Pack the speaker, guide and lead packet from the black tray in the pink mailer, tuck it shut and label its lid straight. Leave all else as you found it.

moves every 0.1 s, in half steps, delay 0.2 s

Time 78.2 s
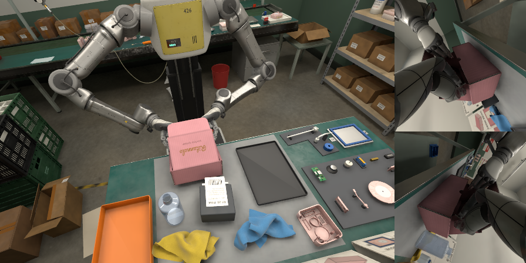C547 R461661372519523404598500519000t517540633i518555635m507548568r489547560e355601420 L503661380519522404598500519000t517458633i518443634m507451568r489453560e582647490

R504502491t500510497 L503498489t499491497
R503502494t500510497 L502500492t499491497
R501500497t500510497i501493498 L503498496t499491497
Rt500510497 L500498500t499491497i501507498
R501498502t500511496i501492497 Lt499491497
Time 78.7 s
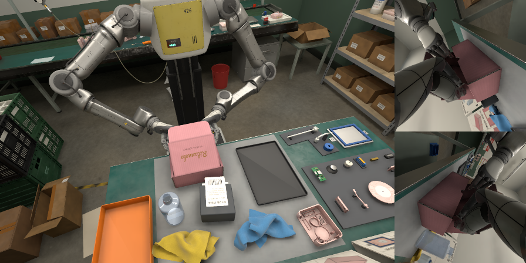C547 R462661368519523404598500519000t517540634i518555635m507548568r489547560e356601419 L504661377519522404598500519000t517458633i518443634m507451568r489453560e581647489

Rt500511497 Lt499491497
Rt500511496 L501498502t499491497
Rt500508497i501494498 Lt499493497i501505498
R502500504t500503499i500498499 Lt499498499i500502499
R501498506t500499500i500501500 L500498504t500501500i500499500
hold
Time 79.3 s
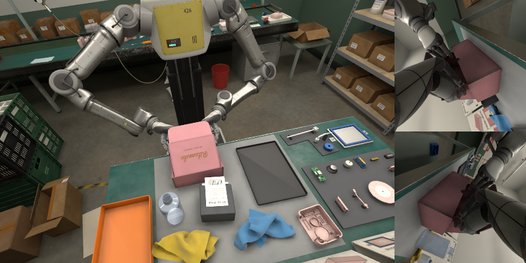C547 R462661368519523404598500519000t517540634i518555635m507548568r489547560e356601419 L504661377519522404598500519000t517459633i518443634m507451568r489453560e581647489

R498496510i500501500e503496496 L498496510i500499500
R492492520501502497500t500500499i500502500 L498494522t500500499i500498500
R483486532503504496500t500498500i500503500 L497492533503500501500t500502499i500496500
R457474534508510494500t499493500i499509500m500499503r500499503 L508488541510502506500t499506500i499492501m500501503r500501503
R433462527512518489500t498490501i498513501m500499505r500499506 L521484543518504513500m500502505r500503506
